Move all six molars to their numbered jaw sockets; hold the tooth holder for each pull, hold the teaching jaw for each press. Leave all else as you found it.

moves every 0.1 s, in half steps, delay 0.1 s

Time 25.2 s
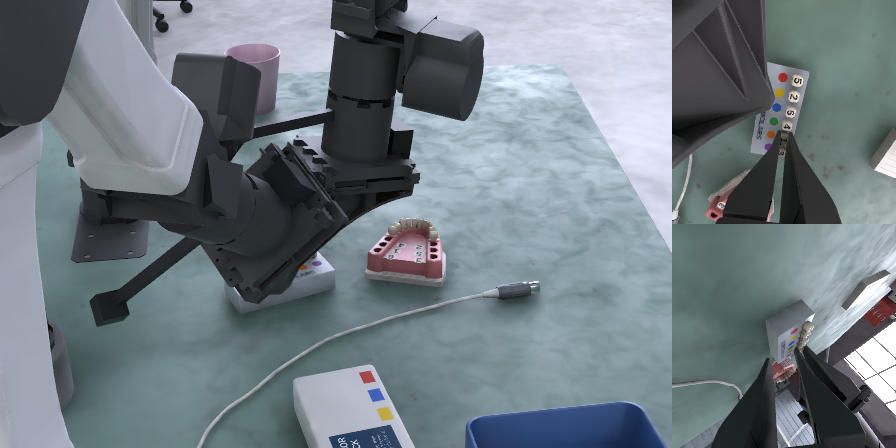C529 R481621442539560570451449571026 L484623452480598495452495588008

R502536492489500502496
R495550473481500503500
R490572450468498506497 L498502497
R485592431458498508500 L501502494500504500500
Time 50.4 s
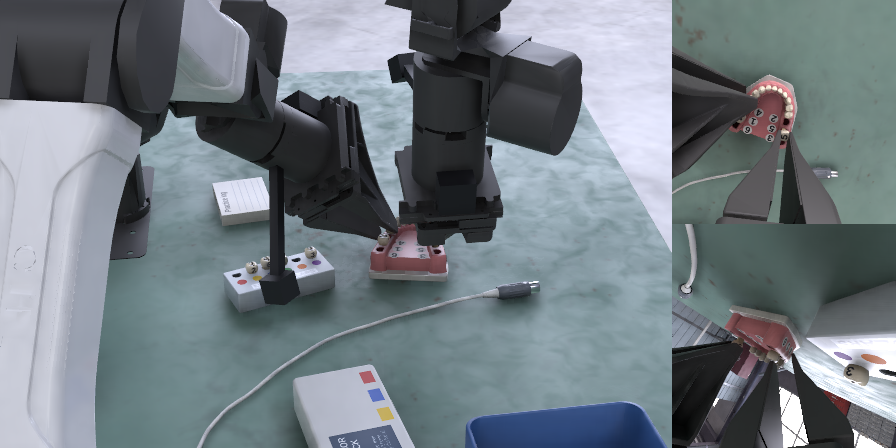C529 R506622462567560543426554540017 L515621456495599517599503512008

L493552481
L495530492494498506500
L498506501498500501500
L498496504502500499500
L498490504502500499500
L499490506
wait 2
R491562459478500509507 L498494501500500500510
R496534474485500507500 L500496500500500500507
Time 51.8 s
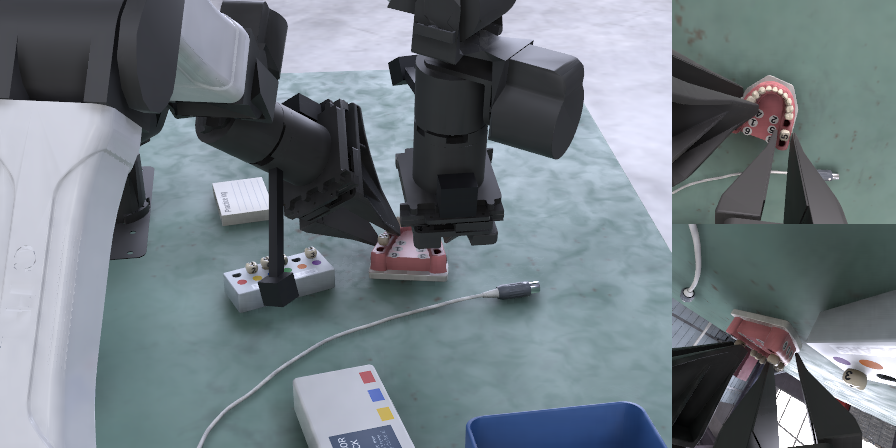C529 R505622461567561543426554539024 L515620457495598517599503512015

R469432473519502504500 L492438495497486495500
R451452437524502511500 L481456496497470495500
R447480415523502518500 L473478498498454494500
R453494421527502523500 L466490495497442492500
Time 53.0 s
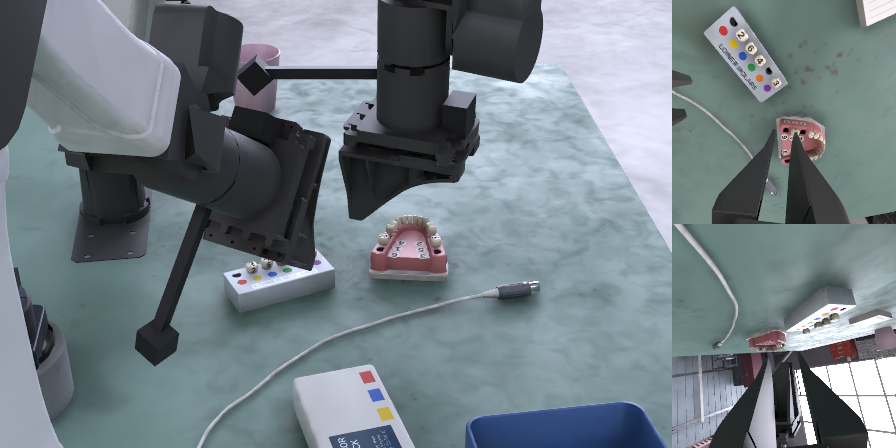C529 R485613435542558570418491556029 L498613454494600507524494597018

R481510496526500533500 L462510496497420495500
R490516514521500529500 L468512499498430497500
R504510545519500523500 L474516500498442497500
R513506565515498516500 L478520502496456498500
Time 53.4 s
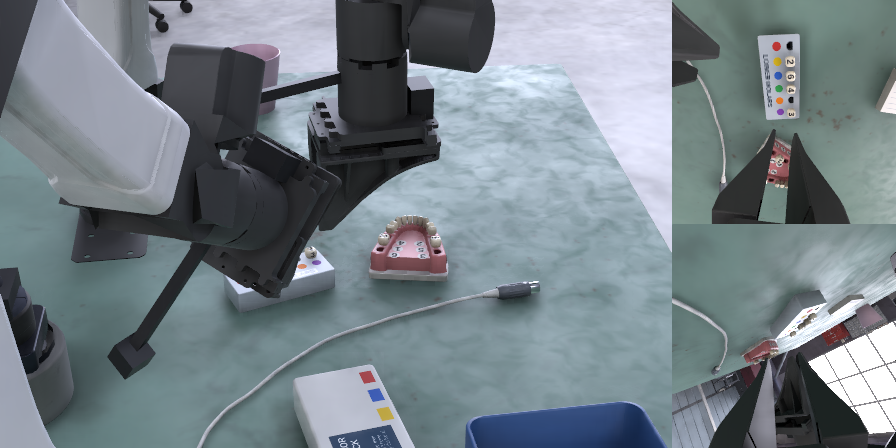C529 R481614434529552580423463552029 L491615454495600503471495596018

R512502554 L484526501497474499500
R509496530505500504500 L491528501499488503500
L497520499
L498512501
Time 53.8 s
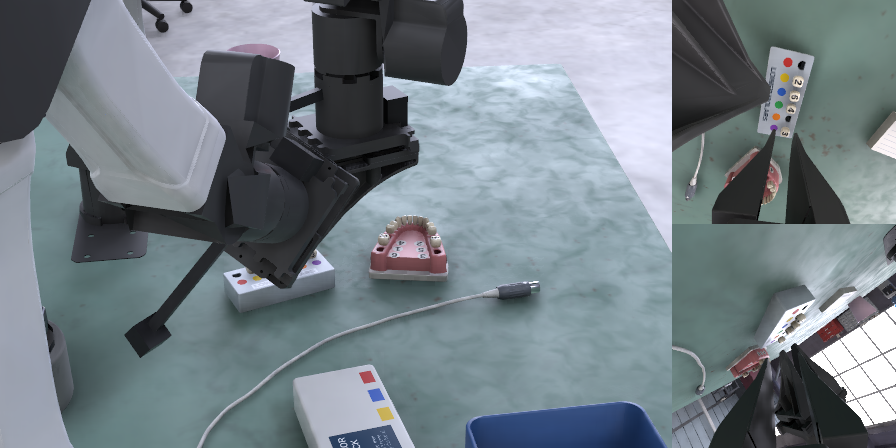C529 R483615442525550583426455549029 L488620454495600501452496588018

R504496507
hold
hold
L498510504499500503500
R505498508 L497516507499502503500
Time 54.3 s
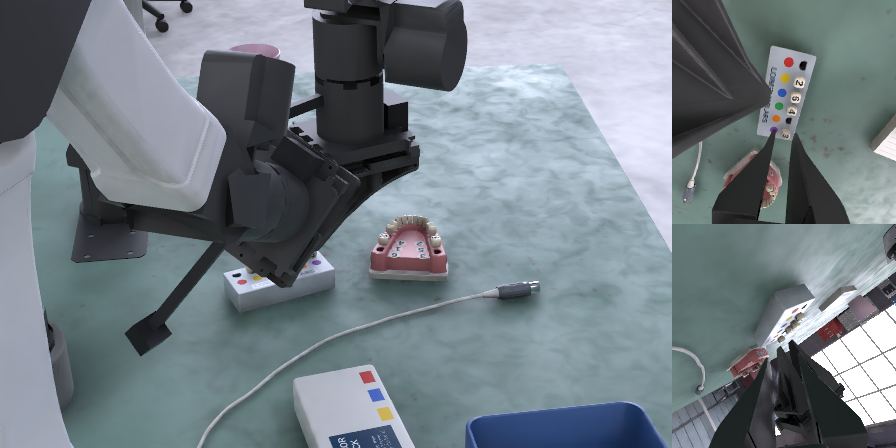C529 R483615442525550583426455550029 L488621454495600501452496588018

R507512512503502501500 L496518505
R511524517502504499500 L497516502501500502482
R514530522502506499500 L498512501
R517528523
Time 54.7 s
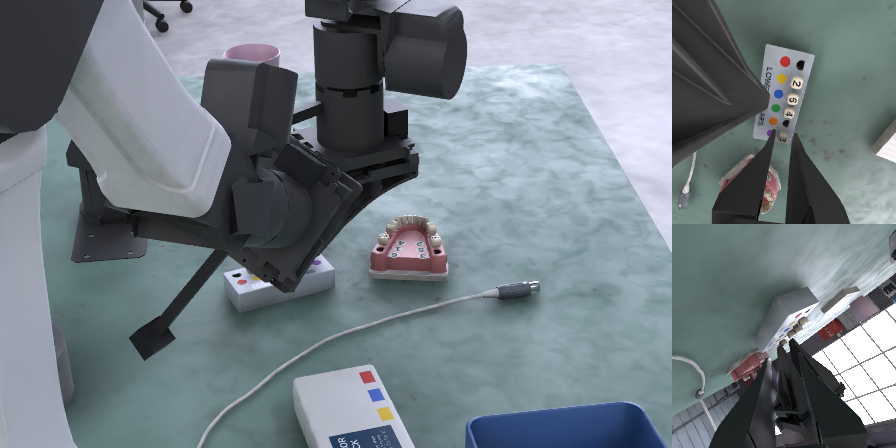C529 R483617443525550583426455550029 L487622454495600502453496588018

R514522522 L497508502499500503500
R508518516502500499497
R502528499494500502496
R495546482483500503500
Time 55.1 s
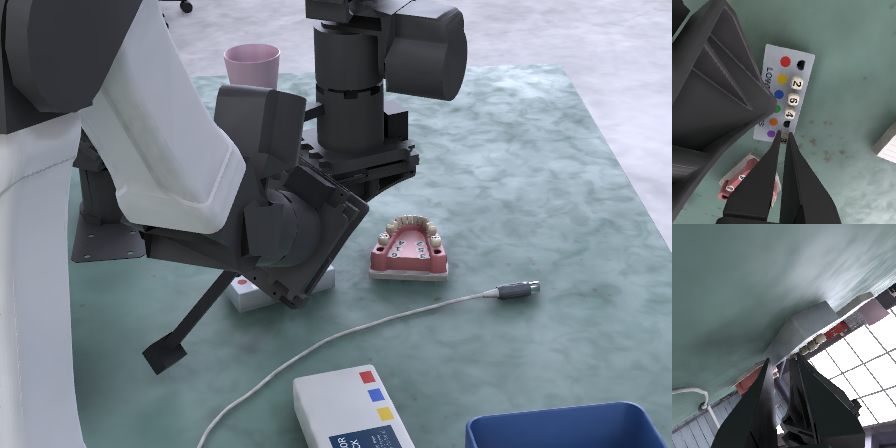C529 R485623446527550582427455551026 L488623454495600501453496588008

R487572461471500506497
R482592445463502509500
R482596441460502511497
R479596440
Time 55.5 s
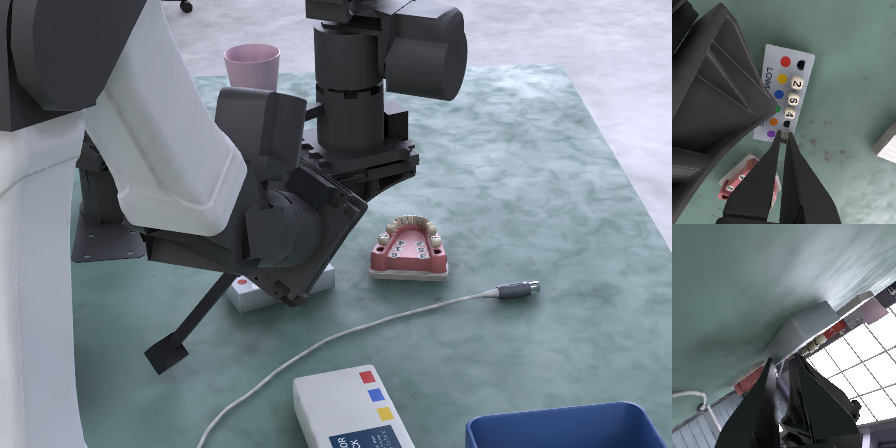C529 R484623446527550583427455551022 L488623454495600501453496588008

hold
R481596439460500508500
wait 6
R476610428454500510500 L499496498500500500500
R473622415448500511500 L502486496497498499500
R469636402440498514500 L505482497
R466650389434498515500 L507478493496500498500
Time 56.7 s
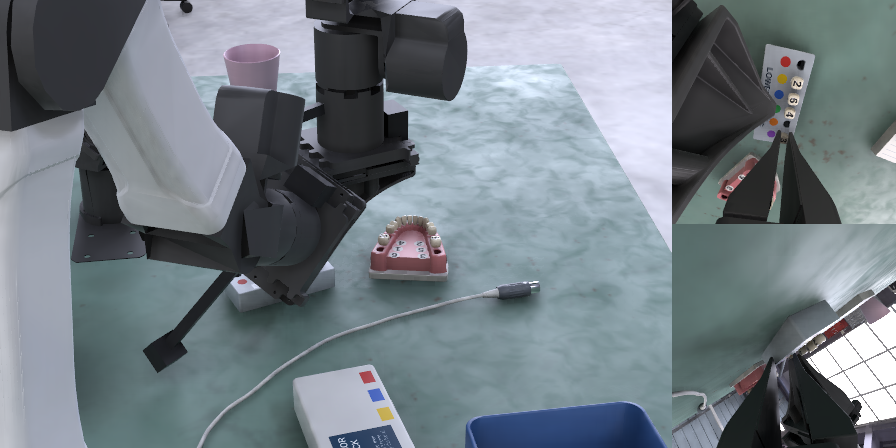C529 R484624446528550582427455552019 L487623455494600501453496588008

R465650388 L507478493
L507478493495498496500
R466650386 L506478494
R466648389 L505478492
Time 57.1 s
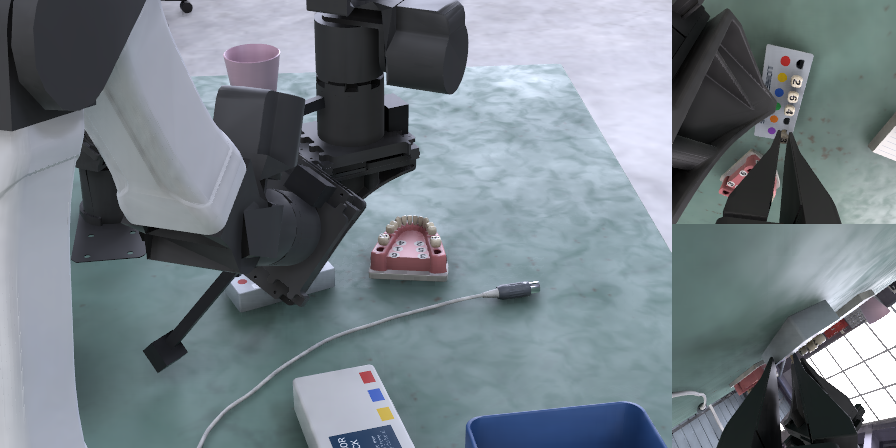C529 R484624446528550582427456552019 L487621455494600501452496588008

R471630405443500515500 L506478494498500497500
R476612421451500512500 L506478494
R480604430455500512500 L505476497
R481596436459500509500 L502474499
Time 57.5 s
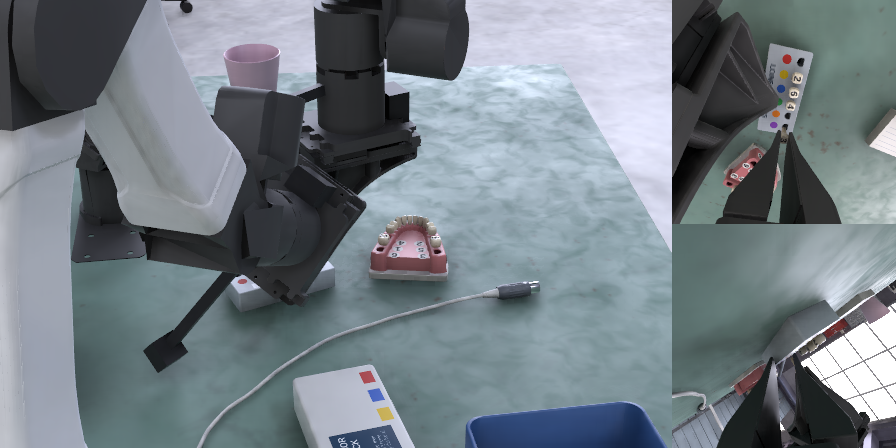C529 R484623447528549582427455551019 L488618454495600501453496588008

R481596439 L501480497499500498500
hold
L503492498
R480596435459500509497
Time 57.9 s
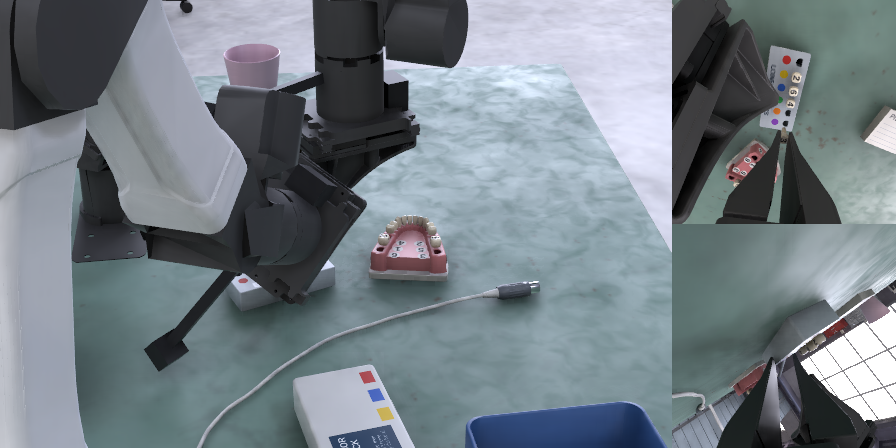C529 R485623447528549582427455551019 L488616455495600501453496588008

R480596435459500509496
hold
R479594437461498510513 L505492497499496498500
R485568453469498508500 L519488497499482498500
R489540471482500505500 L534484498502464499500
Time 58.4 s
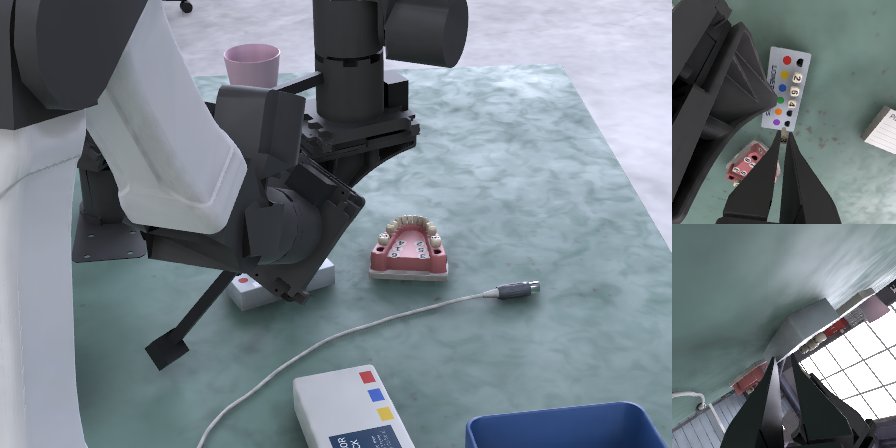C529 R485623447528549583427455551016 L488616455495600501452496588008

R493512485489500502500 L551484499502442499500
R496486493496500500500 L561490499503426501500
R491464478497498499500 L571492500504416500500
R491444468498498497500 L580494499504410500500
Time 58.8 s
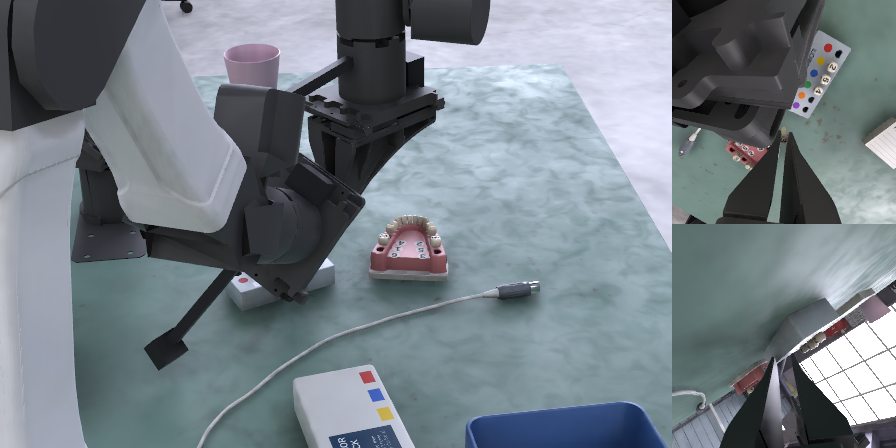C529 R485622447528550582427455552026 L496613454496600501425496566008

R502446485492496484500 L577494499503412498500
R516468511479494471500 L572496497503416498500
R533486534464490454500 L558498499503430498500
R543488549457486442500 L545502500503448501500
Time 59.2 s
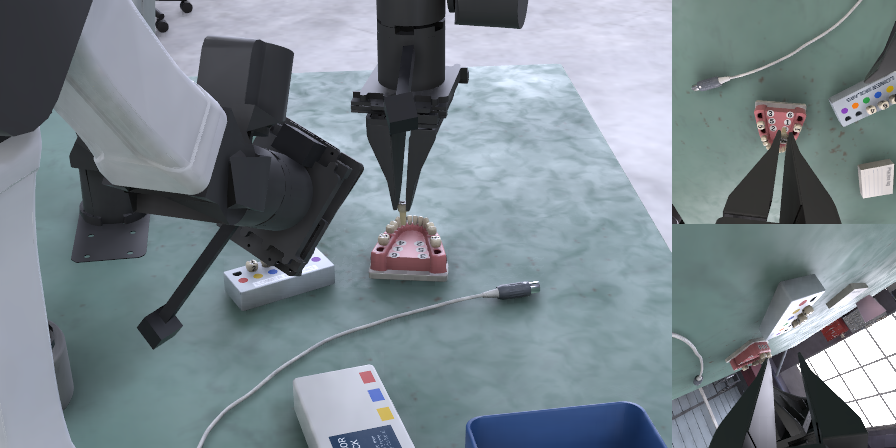C529 R485614444531552580422466553029 L510612454496600501401496513008

R551492558446482433500 L525506503503470501500
R553498559439480430500 L509512504501486502500
R550504553437478433500 L502512503501496502500
R544508548438478440500 L499516503
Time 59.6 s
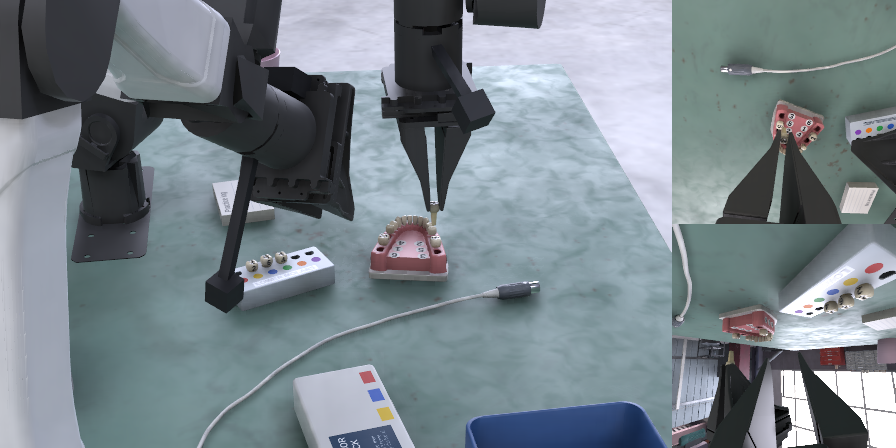C529 R495612454547559565413518547029 L516612453497600501401497490008

R536516541447480450500 L498520504
R527524532458484463500 L498522504
R516522518473490479500 L498518504
R505512508486496490500
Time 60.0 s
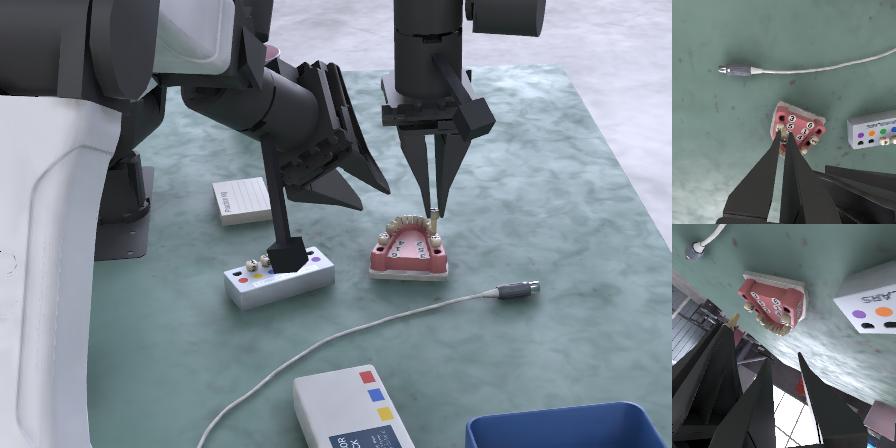C529 R503614462561560552423559522029 L516614453496600501401497490008

hold
R498504504
R500508504
R504518502500498500500 L504506500
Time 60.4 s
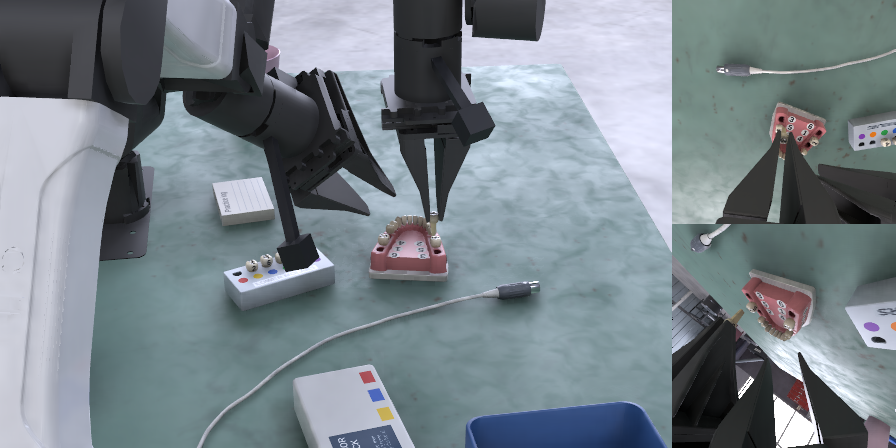C529 R503615463562560550425563518029 L516615454496600501401497490008

R506528498500496500500 L508504497498498501500
R502542499500494500500 L510504496
R503552493 L510504496497498499500
R503548493 L511506498497496499500
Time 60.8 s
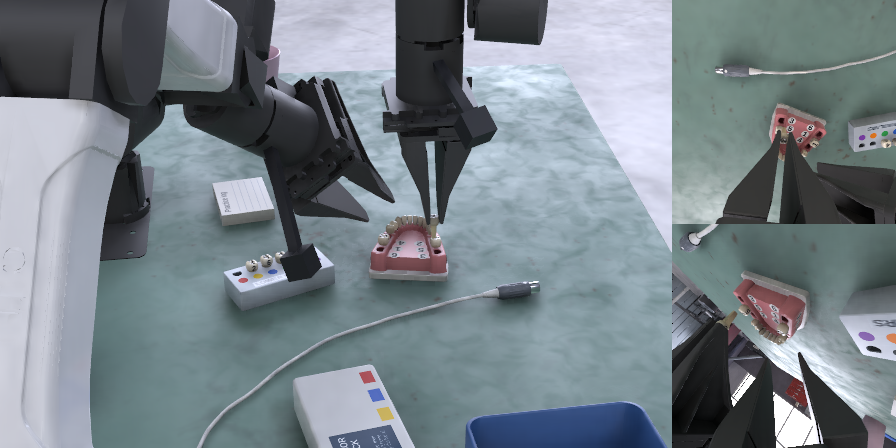C529 R504617464562559552424563517029 L516616453495600501401495489008

R503544489494500502497 L510506496
R500562469483500506500 L508508497498496501500
R495588447470500512500 L505512497
R493594443466500514497 L502512499499498503500
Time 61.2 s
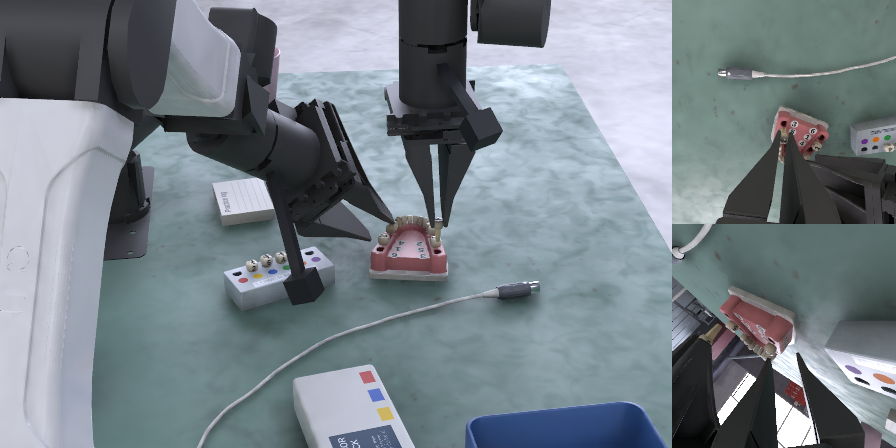C529 R504622463562559552425563517026 L517616453496600500401496488008

R494592442 L500512500
R493592440466500514497 L497512499
hold
R492592442466500514497 L497510502
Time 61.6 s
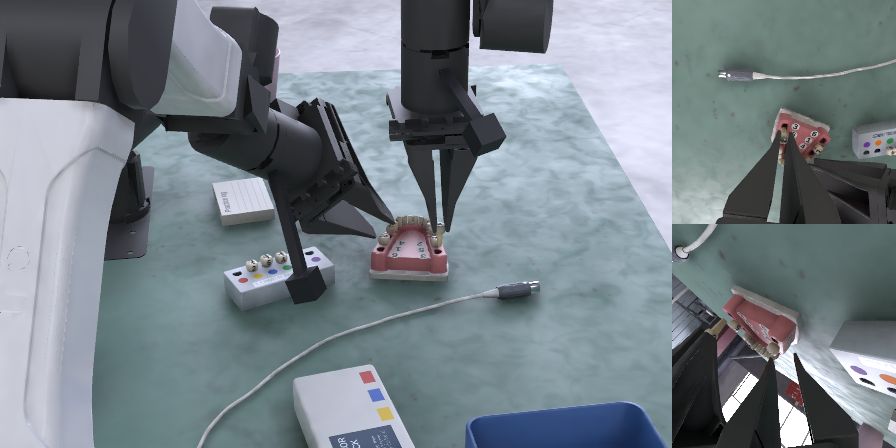C529 R504622463562559552425564517020 L517617453495600500401495488008

hold
R490594443467498516497
hold
R487596442467498516497
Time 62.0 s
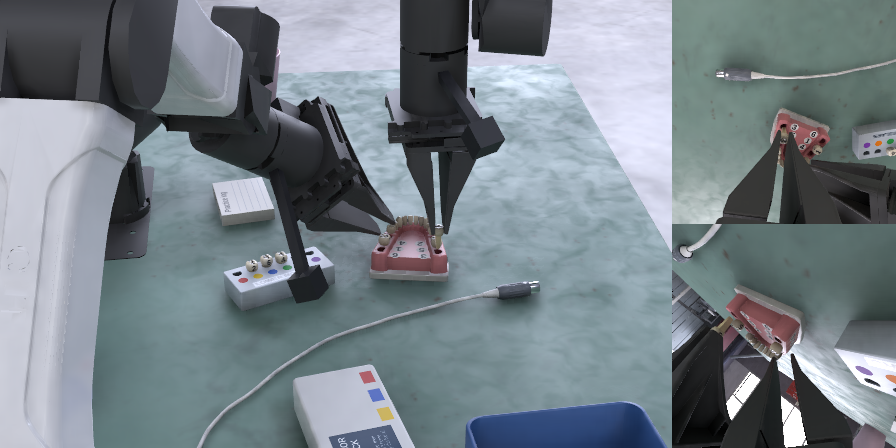C529 R505621463563558552426564517015 L517618453495600500401495488008

hold
R486598440467498519500
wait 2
R491568459477500512516
R494538475486500509500
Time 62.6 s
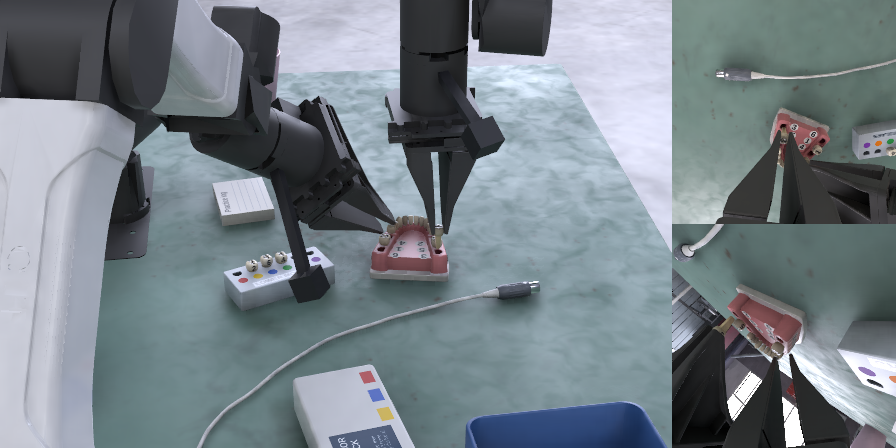C529 R505621463563558552426565517012 L517618453495600500401495488008

R495512489493500504500
R496482500499498503500
R491452508505498504500
R487424513508498505500
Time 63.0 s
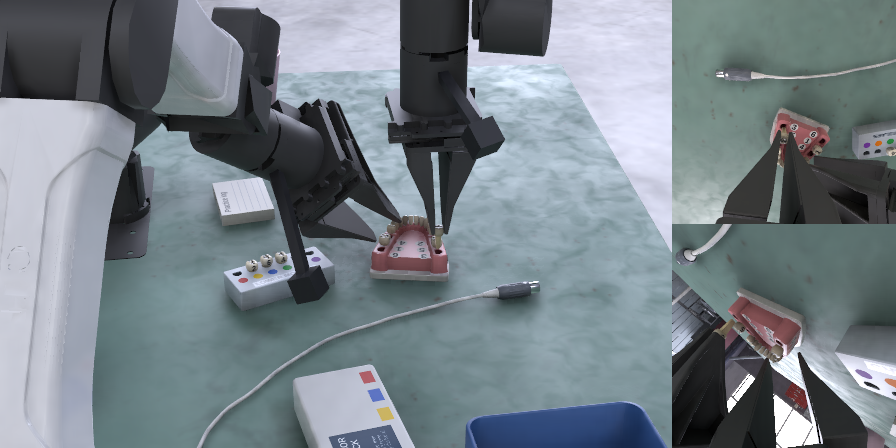C529 R505621462563559551426565516028 L517618453495600500401495488008

R492424514511498503500
R495444515
R496468512
hold
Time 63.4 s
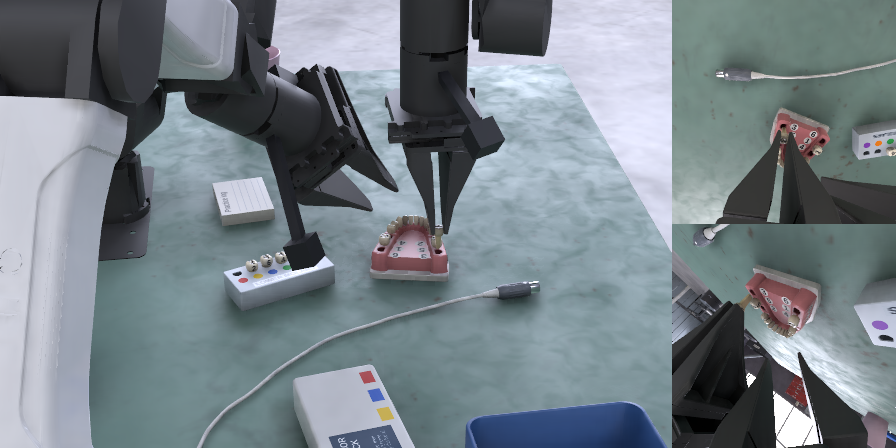C529 R504613463562559552425564518028 L517618453495600500401495488008

R495482508
hold
R495488508
R499512503501500502500
R502538499498500504500
R498556501
R498562497
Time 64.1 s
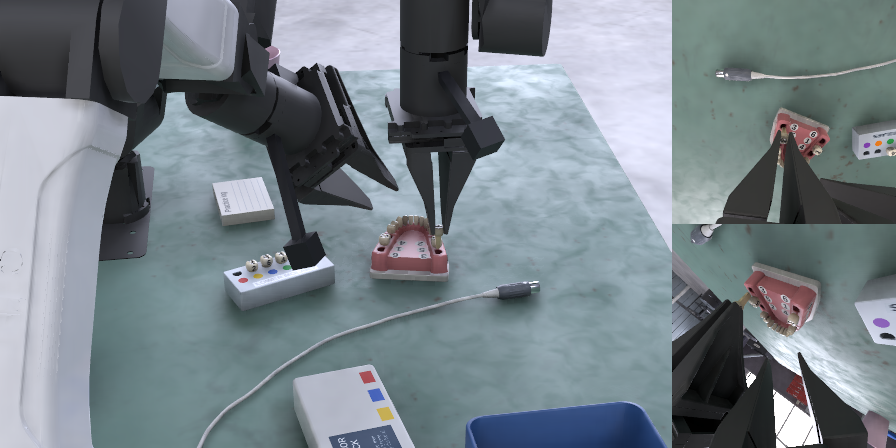C529 R505614464562559552425563518028 L517618453495600500401495488008

R500556493
R500554488492500503497
R497572469481500507500
R492592450471502514497
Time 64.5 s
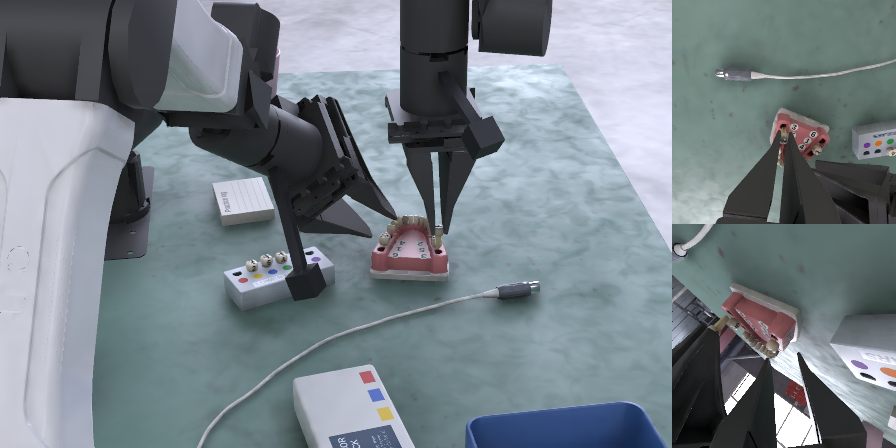C529 R504622463561559552424563517026 L517618453495600500401495488008

R492596446469500515500
R493596443469500515497
R493594443
R490596443467500516497
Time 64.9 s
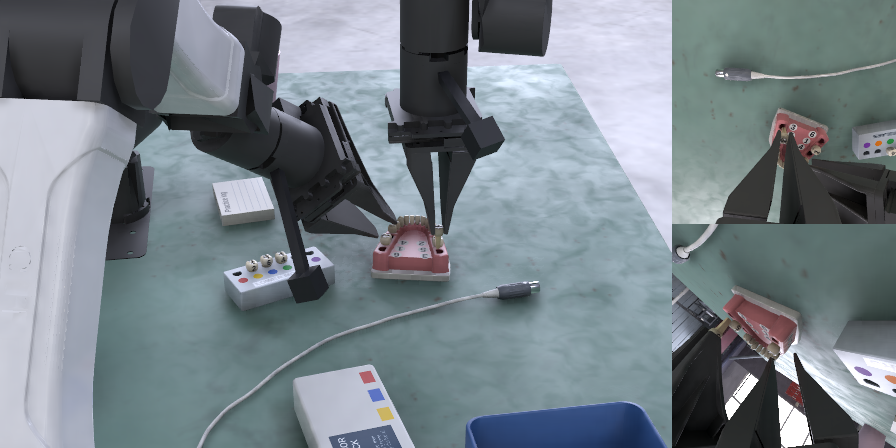C529 R505622463562559552425564517020 L517618453495600500401495488008

hold
R488596444467500516497
hold
R487598442468498517497
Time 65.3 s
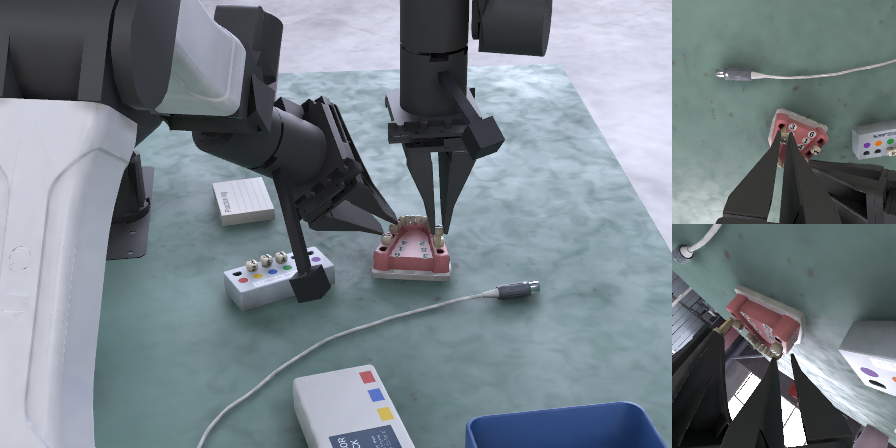C529 R506621463563558552426564518015 L517618453495600500401495488008

hold
R483600442467498519500
hold
hold
R482604438465498520497 L506506498
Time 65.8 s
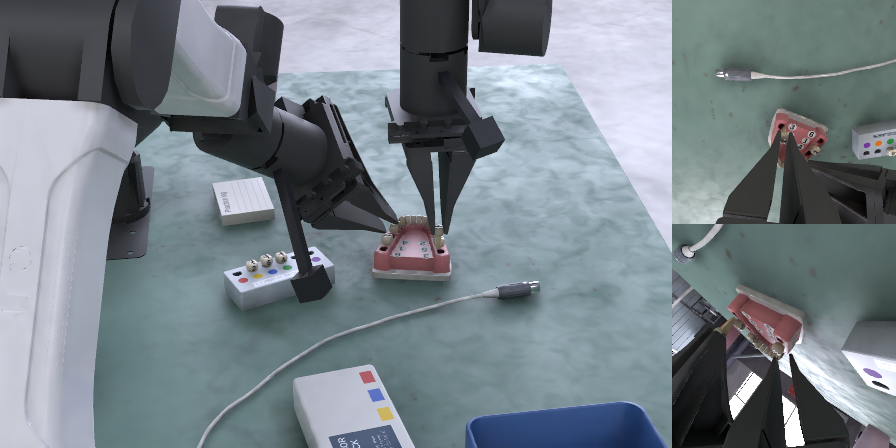C529 R506621463563558552426565519012 L517618453495600500401495488008

R483608435463498521500 L511506498498502501500
R479606437463498521500 L509510499
R482602441465498520500 L503514501500500500500
R482600441 L500518500500500500500
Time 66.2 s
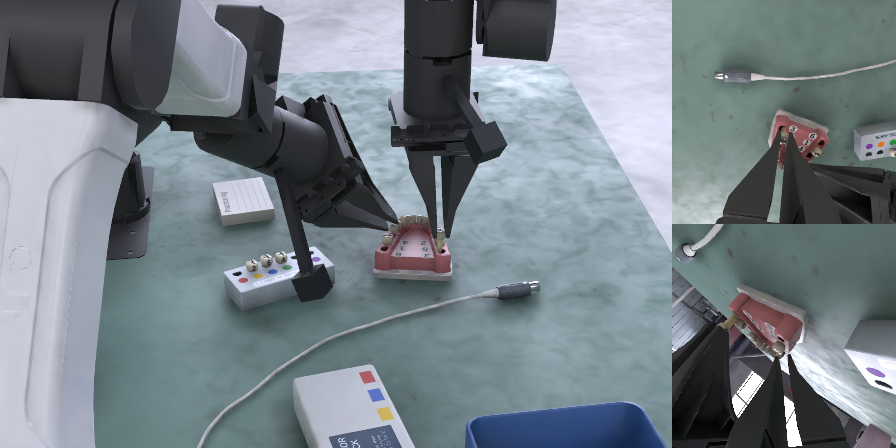C529 R506621463563557552426565519009 L517619453494600500401494489008

L497522502
hold
hold
hold
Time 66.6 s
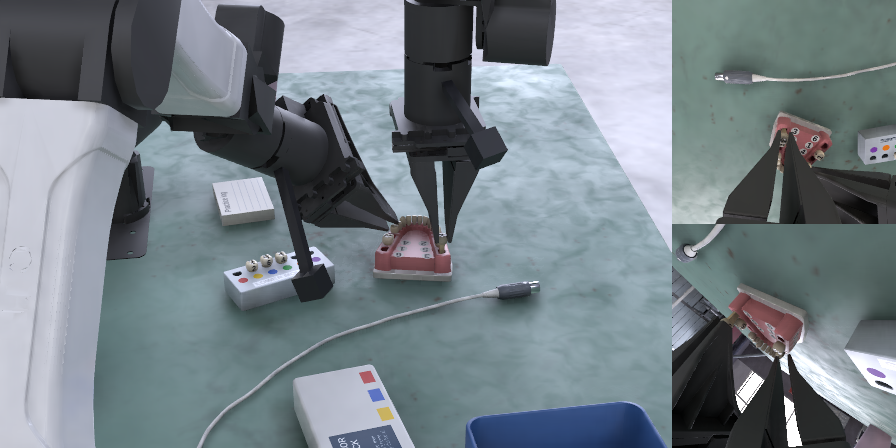C529 R506621463564557552426565519009 L517620453495600500401495489008

hold
L498518501
L498522501500500504500
L495528503503498505500
L490536506505498508500
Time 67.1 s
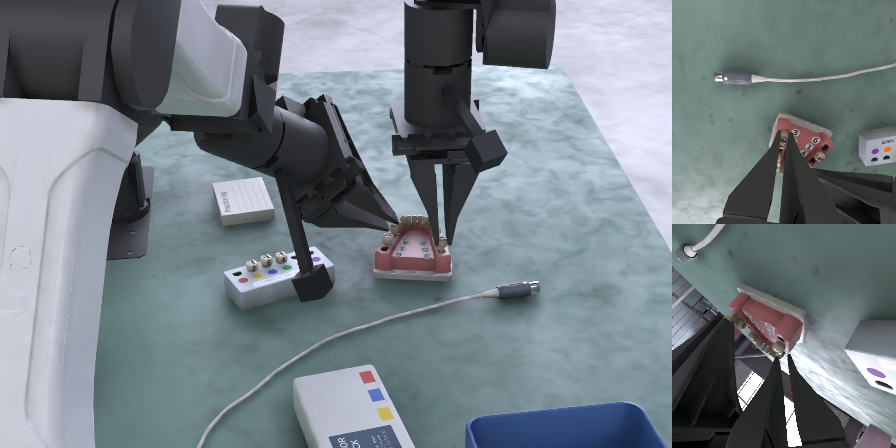C529 R506621463564557552426565519009 L517621453495600500401495489008

L482550516510498512500
L473562521513500518500
L471562525514500519500
L472554523513500518500
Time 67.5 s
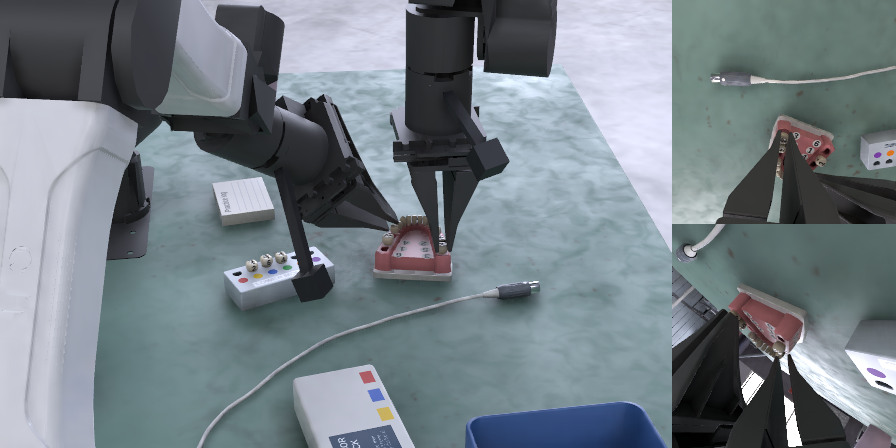C529 R506621463564557552426565519009 L517622453494600500401495488008

L481534512508500509500
L494510502502500503500
L500500500498500501500
L504494500496500498500
L505492497
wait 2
R486570459476498515520 L502496496499500498510
R492542476485498510500 L501498497500500500507
R495514489493500504500 L503490501499500498500
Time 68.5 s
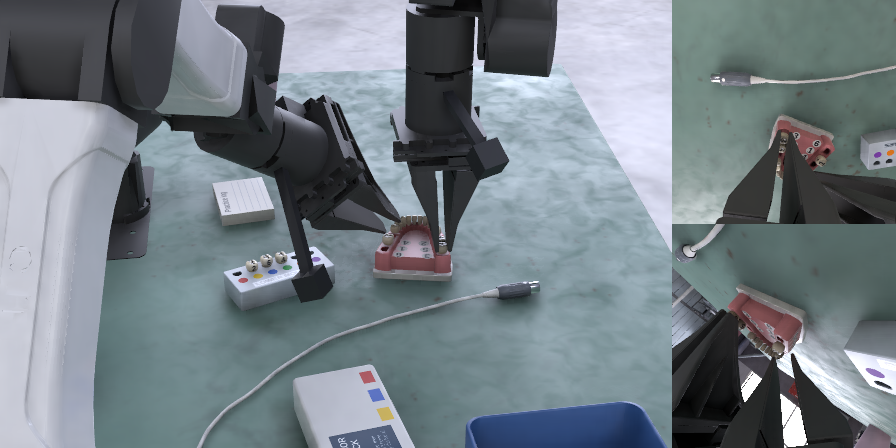C529 R506621463563558552426565519026 L517622452494600500401494489016

R498482501500500500500 L504480500498500497500
R492452505502498503500 L505468497
R482428505506498506497 L505460497498502497503
R470430493511498507500 L498466497499512498500
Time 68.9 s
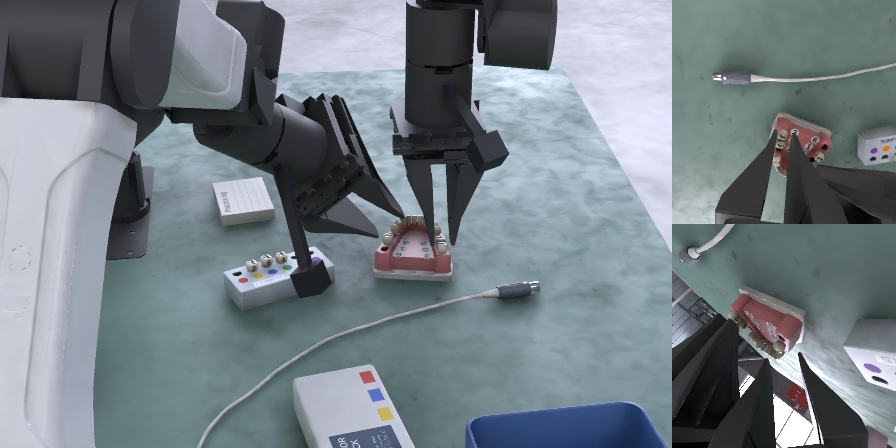C529 R505620463563559551425564517029 L517620453494600500401494488015

R457446473515498505500 L491480496498524501500
R440466443514496508500 L489488497498534501500
R426478416511496510500 L488490496498542501500
R419484402510496512500 L488492496497552499500
